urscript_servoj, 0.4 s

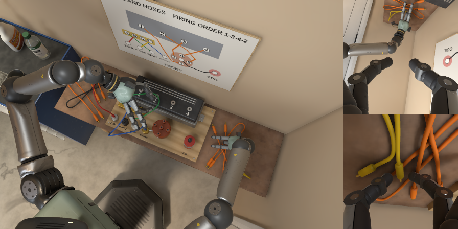R joints 94 14 -128 42 -49 31 2, 762 -191 30, 19 19 -96, -65 76 2, 24, tips 0 -22 145, 23 103 129, 0 20 147, -23 103 129. L joints 118 59 -77 106 -67 31 13, 544 145 458, 33 -69 -64, 86 50 -10, 26, tips 0 23 145, 23 -102 129, 0 -21 146, -23 -102 130. Torso joints 701. Base. Camera 373 -121 1309, 22 20 -96, 67 -74 0
servoj([1.6467, 0.2364, -2.2269, 0.7355, -0.8491, 0.5467, 0.0331]) # right
rq_move(206) # right
set_thumb([0.000, -0.022, 0.145]) # right
set_index([0.023, 0.103, 0.129]) # right
set_middle([0.000, 0.020, 0.147]) # right
set_ring([-0.023, 0.103, 0.129]) # right
servoj([2.0536, 1.0304, -1.3423, 1.8568, -1.1607, 0.5479, 0.2242]) # left
rq_move(203) # left
set_thumb([0.000, 0.023, 0.145]) # left
set_index([0.023, -0.102, 0.129]) # left
set_middle([0.000, -0.021, 0.146]) # left
set_ring([-0.023, -0.102, 0.130]) # left
set_torso([0.701])
set_base([0.000, 0.000, 0.0000])

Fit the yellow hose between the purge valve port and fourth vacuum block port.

servoj([1.6284, 0.2322, -2.2272, 0.7240, -0.8372, 0.5405, 0.0325]) # right
rq_move(205) # right
servoj([2.0532, 1.0296, -1.3429, 1.8552, -1.1606, 0.5479, 0.2231]) # left
set_index([0.023, -0.103, 0.129]) # left
set_ring([-0.023, -0.103, 0.129]) # left
set_base([0.000, 0.000, 0.0004])
